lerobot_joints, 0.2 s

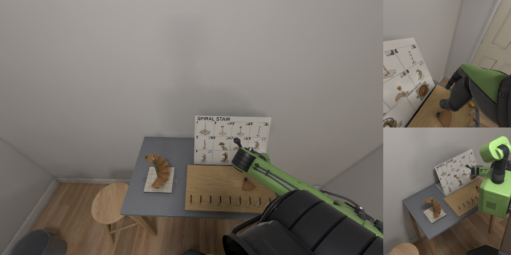R joints -20 47 119 -104 135, 322 -476 207, 31 -20 -93, -39 -92 6, 18, tips 15 24 124, 15 70 125, 6 44 74, -10 41 66. Torso joints 879. Base. Head -29 46. Camera 120 -39 836, 61 -33 -72, -48 -88 0
{"j1.pos": -20.3, "j2.pos": 47.2, "j3.pos": 119.1, "j4.pos": -104.3, "j5.pos": 134.9, "grip.pos": 19, "thumb_x.pos": 15.0, "thumb_y.pos": 23.9, "thumb_z.pos": 124.4, "index_x.pos": 15.1, "index_y.pos": 69.6, "index_z.pos": 125.4, "middle_x.pos": 6.0, "middle_y.pos": 43.8, "middle_z.pos": 74.0, "ring_x.pos": -9.8, "ring_y.pos": 40.7, "ring_z.pos": 65.8, "t1.pos": 879.2, "forward.pos": 0.0, "left.pos": 0.0, "turn_left.pos": 0.0, "pan.pos": -28.6, "tilt.pos": 45.9}

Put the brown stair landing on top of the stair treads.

{"j1.pos": -13.6, "j2.pos": 42.7, "j3.pos": 106.6, "j4.pos": -104.6, "j5.pos": 137.8, "grip.pos": 18, "thumb_x.pos": 15.1, "thumb_y.pos": 23.9, "thumb_z.pos": 124.4, "index_x.pos": 14.8, "index_y.pos": 68.4, "index_z.pos": 125.3, "middle_x.pos": 6.0, "middle_y.pos": 44.0, "middle_z.pos": 74.3, "ring_x.pos": -9.8, "ring_y.pos": 40.7, "ring_z.pos": 65.8, "t1.pos": 879.2, "forward.pos": 0.0, "left.pos": 0.0, "turn_left.pos": 0.0, "pan.pos": -28.5, "tilt.pos": 45.9}
